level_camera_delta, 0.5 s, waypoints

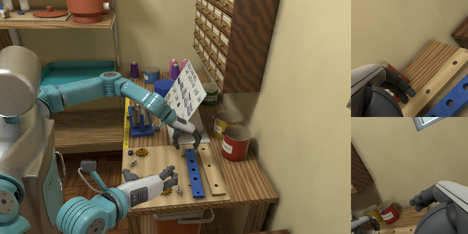R -55 468 480, -3 40 92, 100 -2 4, 96, tips 15 -12 123, 21 106 124, 4 106 125. L 61 657 822, 9 100 2, -99 9 -5, 54, tips 15 -13 125, 24 -81 125, 6 -81 125. Base. Camera 1616, 1 54 84, 100 -3 0

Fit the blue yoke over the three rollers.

R500500500500500500500 L531548459497496510501t500500500i500501500 B500500500
